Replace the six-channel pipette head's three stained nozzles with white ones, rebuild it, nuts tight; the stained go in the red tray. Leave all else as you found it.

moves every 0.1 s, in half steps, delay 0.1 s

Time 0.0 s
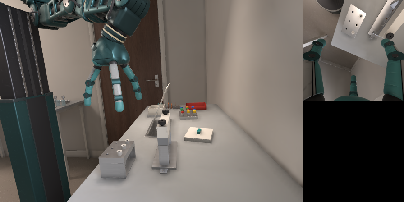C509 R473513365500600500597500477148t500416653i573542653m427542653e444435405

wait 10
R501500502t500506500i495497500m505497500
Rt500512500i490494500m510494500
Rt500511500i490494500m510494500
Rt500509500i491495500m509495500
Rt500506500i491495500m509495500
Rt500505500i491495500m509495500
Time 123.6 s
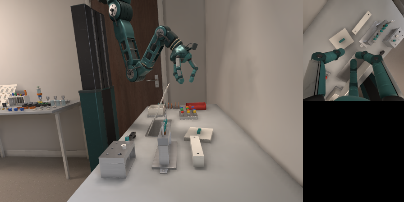C509 R530509440500596471400500499025t500465652i512507652m488507652e476497490

R421520424511508498500
R418524429510508500500
R416530432512508501500
R413534435512508501500
R411536439512508501500
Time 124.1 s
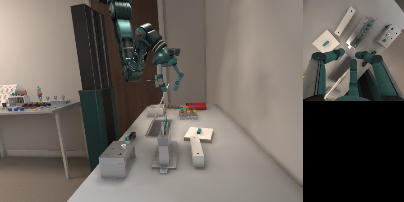C509 R508515420500598482400501506025t500465652i512507652m488507652e470496481

R412534442510508500500
R412534442511508498500
R412536442513508499500
R412536442512508501500
R415540444512506501500
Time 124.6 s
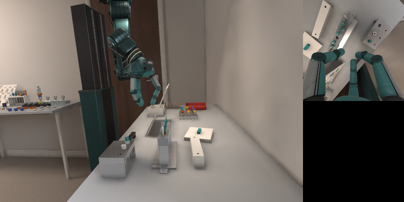C509 R484525405500600494401501514025t500465652i512507652m488507652e463493470

R431556452509506501500
R451570466504504501500
R474550485502502501500
R492518497
R500500500
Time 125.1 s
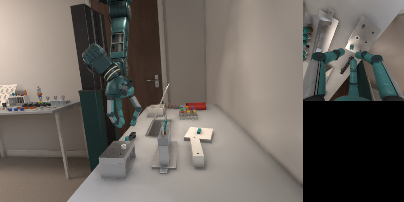C509 R470538395500600501402500517025t500465652i512507652m488507652e459489464

hold
R502504501
R501524498499500497500
R501548498
R500560500499500494500
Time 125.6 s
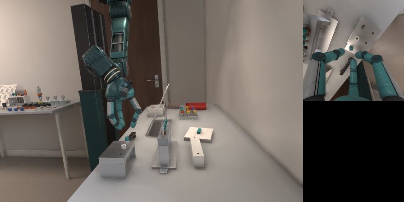C509 R470542395501600500402501517025t500465652i512507652m488507652e458490464

R502558501
R502542501
R503524499498500499500
R503510499
R500504500
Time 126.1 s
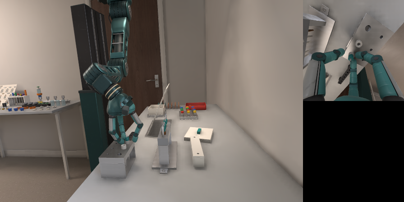C509 R471553395503600499402504517025t500465652i512507652m488507652e458490464

hold
hold
R500500500500502500500t500505500i497498500m503498500
R500498500t500511500
Rt500512500
Rt500512500
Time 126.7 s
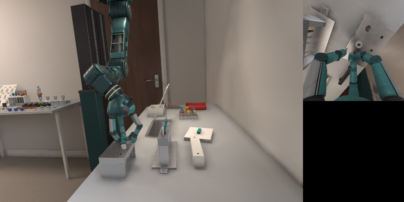C509 R471553395503600499402504518015t500475652i510506652m490506652e458490464

Rt500512500m500500501
Rt500507500m501500500
R500500500t500501498i495497497m506496496
Rt500503496i490494494m511494493
Ri490495495m510495495
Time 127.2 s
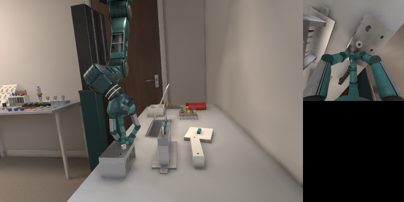C509 R471553395503600499402504518010t500480652i509505652m491505652e458490464

Ri492496496m507497496
R500500500500498500500t500505498i493497497m507497497
Ri493497496
Ri492496496m507496496
Rt500506498i492496496m508496496
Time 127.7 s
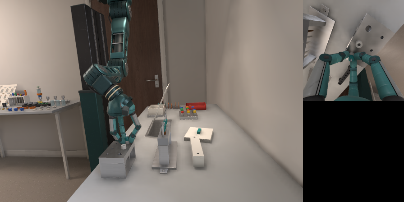C509 R471553395504600499402504517010t500479652i508505652m492505652e458490464

R500498500
R500496500i492496495m508496495
R500486500i491496495m509496495
R500454500t500506497i491496495m509496495
R500420500t500507497i491496495
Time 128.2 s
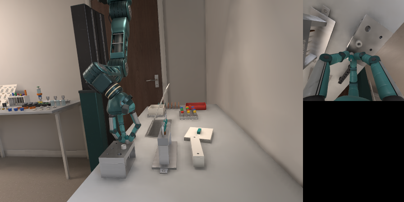C509 R471549395504600499402504517009t500479652i508505652m492505652e458490464

R500404500i491495495m509495495
R503404502i490495495m510495495
R524416507m510495495
R550430512502500501500i490495494m510495494
R574448519
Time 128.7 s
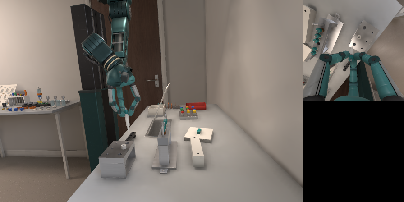C509 R476525397503600499402503517009t500480652i508505652m492505652e460489463

R589460522501500503500
R595468524502498504500
R595470524
R587486521502500501500
R574508519
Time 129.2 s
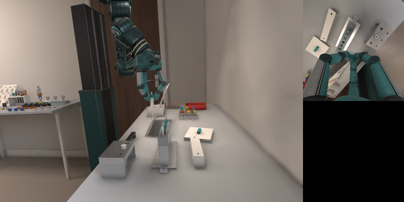C509 R500517403500600500401500517009t500480652i508504652m492504652e471489464

R544540513500500500500
R517558504
R502544501
hold
hold
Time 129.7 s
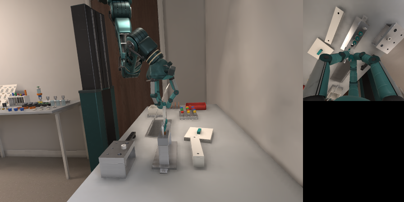C509 R506526405500600500401500517009t500480652i508504652m492504652e472491468

hold
R501506498
R502514497
R502514497
R501510498
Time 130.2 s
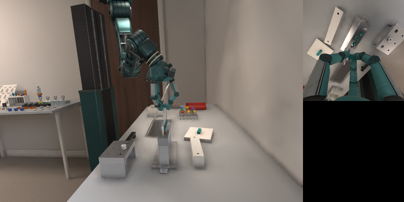C509 R506528404500600500401500517009t500480652i508504652m492504652e472491468

R500510500
R501510503
hold
R500502500
hold
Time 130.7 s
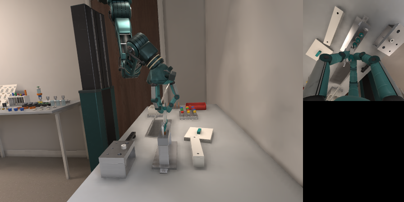C509 R506530404500600500401500517009t500480652i508504652m492504652e472491468

hold
R500518500
R499538502t500508497m509495495
R498554503
R498558503
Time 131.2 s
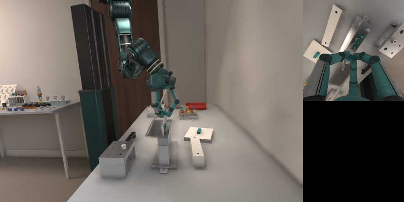C509 R506537404500600500401500517009t500480652i508504652m492505652e472492470

R498548503
R497530501
R498514499
hold
hold
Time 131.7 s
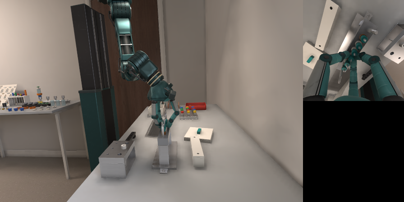C509 R505545404500600500401500517009t500480652i508504652m492505652e471493471

hold
Rt500497499i503501500m497501500
hold
Rt500497499
Rt500496499i503501500
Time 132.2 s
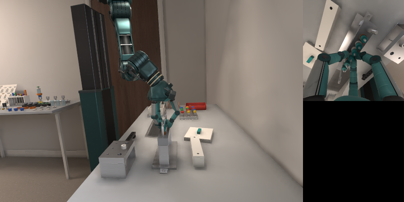C509 R505545404500600500401500517014t500477651i510506652m490506652e471493471

Rt500494500i502501500
Rt500493501i501500500m501500500
Rt500494501
Rt500497501
hold
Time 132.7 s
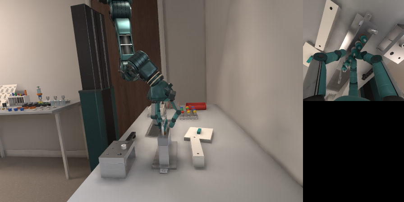C509 R505545404500600500401500517020t500468652i511506652m490506652e471493471

hold
hold
R496498502
R493490503
R494462501
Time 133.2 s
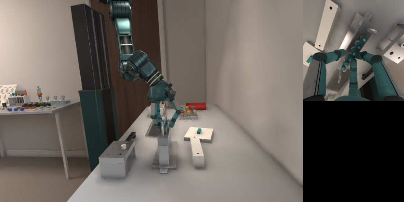C509 R505544405500600500401500517020t500468652i511506651m490506652e471493471

R498436496t500499501i499500501
R495432472m499500501
R490448447
R487488435
R487526438
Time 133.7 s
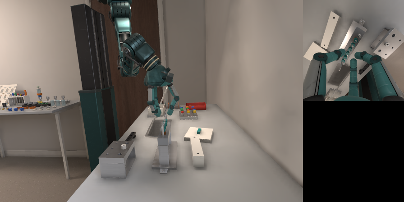C509 R503531395500600500401500517021t500467653i511506652m489506653e472488461

R491550460
R497556486
R504542501
R508522503
hold
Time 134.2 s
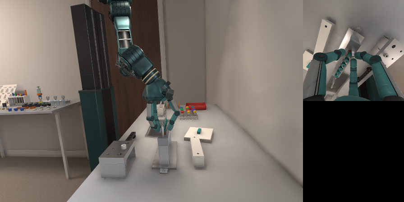C509 R502542390500600500401500517021t500467653i511506652m489506653e472486458

R503502499
hold
hold
R499500502500498500500t500504500i498499500m503498500
Rt500506500i496497500m505497500
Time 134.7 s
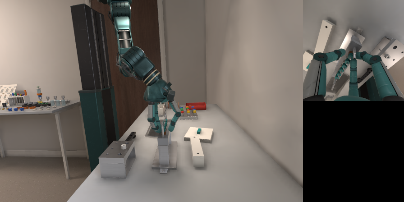C509 R503543390500600500401500516020t500468653i510506653m490506653e472486458

Rt500506500
Rt500506500i495497500m505497500
Rt500506499
Rt500506500m503498499
Rt500501499m503498498
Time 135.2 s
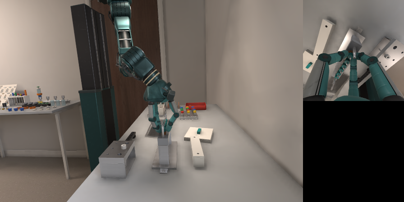C509 R503543390500600500401500516008t500477653i506504654m494504654e472486458

R500498500500502500500t500505498i492495495m509495494
Rt500510495i486492490m515491490
R500500500t500514494i482489487m519489487
hold
hold
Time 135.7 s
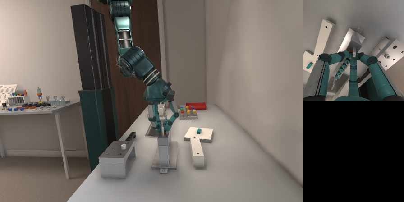C509 R503543390500600500401500517006t500479652i506503653m495503653e472486458

R500496500
R500490500
R500472500
R500454500
R500444500
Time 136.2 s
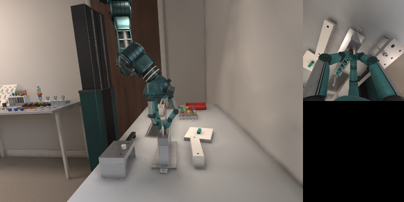C509 R503537390500600500401500517006t500479652i506503653m495503653e472486458

R496444499
R469450496
R437460493
R410480489
R394500488
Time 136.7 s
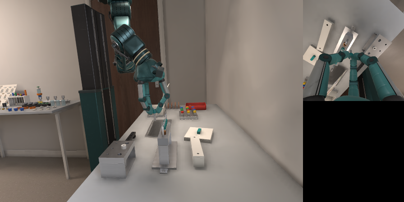C509 R491526389501600500401501517006t500479652i506503653m495503653e467485456

R390516487502502501500
R399526488
R428548492
R461562497499500502500
R486544500
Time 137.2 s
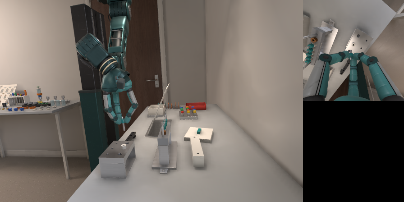C509 R469536386500600500402500518006t500479652i506503653m495503653e458484455

R497516501
hold
R500500500
R501502498
R502518497
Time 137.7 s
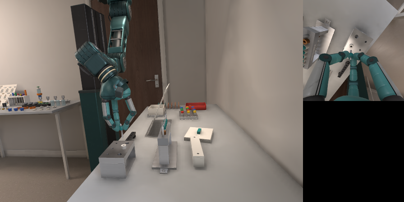C509 R468538386500600500402500518006t500479652i506503653m495503653e457484455

R503536495
R502534497
R501522498
R500510500
hold
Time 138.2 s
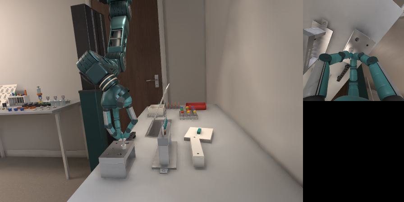C509 R469545385500600500402500518006t500479652i506503653m495503653e458483454

R500500500
hold
R500504500
R500522500
R501540503
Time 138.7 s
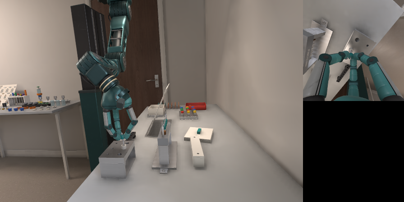C509 R469547385500600500402500518006t500479652i506503653m495503653e458483454

R501530503
hold
R500500500
hold
R500500500t500494500i501500499m500500499
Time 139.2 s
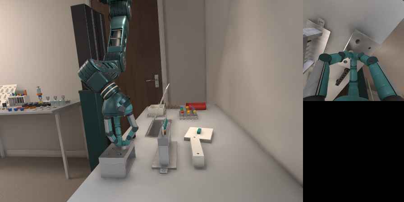C509 R469551386500600500402500518006t500479652i506503653m495503653e458483454

Rt500496498i504502500m496502500
Rt500496498
Rt500494499i503502500m496502500
Rt500492502
Rt500494502
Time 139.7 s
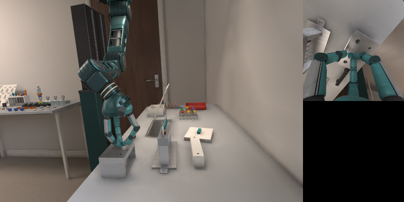C509 R469551385500600500402500518018t500470651i510506653m490506653e458483454

hold
Rt500499501
hold
Rm500500499
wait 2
R497498501
R493492500
R494470501
R502448501
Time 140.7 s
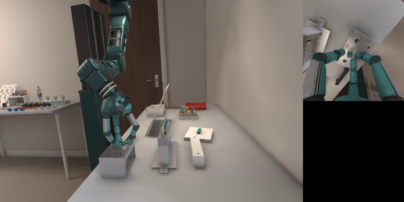C509 R468548385500600500402500518021t500467653i510506653m490506652e457483454

R524440504
R550444508
R577458512
R594474511
R600480513500498500500
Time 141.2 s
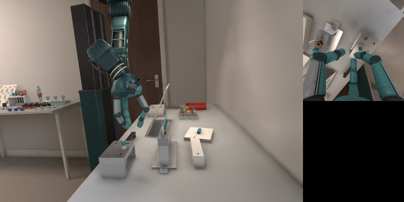C509 R483535388500600500402500517021t500467653i510506653m490506652e464485456

R596484513
R582504511
R565528508
R535550505
R511558502
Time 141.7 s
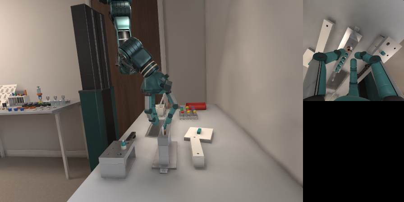C509 R502539390499600500401499517021t500467653i510506653m490506652e472486458

R503544499
R506522499
R506508499
hold
hold
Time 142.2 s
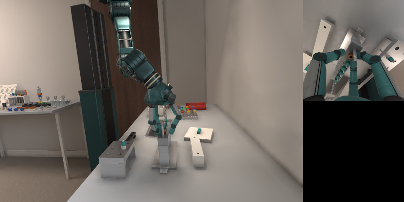C509 R503545390500600500401500517021t500467653i510506652m490506652e472486458

R500502500500498500500t500503500i499500500m501499500
Rt500509500
Rt500513500
Rt500513500
Rt500513500
